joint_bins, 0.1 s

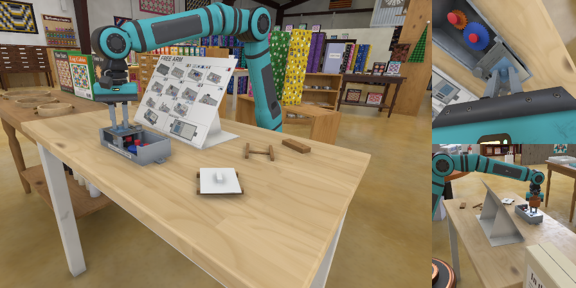R joints 16 18 87 0 75 109, 803 -212 69, 0 0 -100, 82 -58 0, 21. Base. Camera 1200 398 277, -78 -52 -36, -56 83 4

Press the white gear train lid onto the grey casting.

127 127 125 128 131 129 48 128 128 128
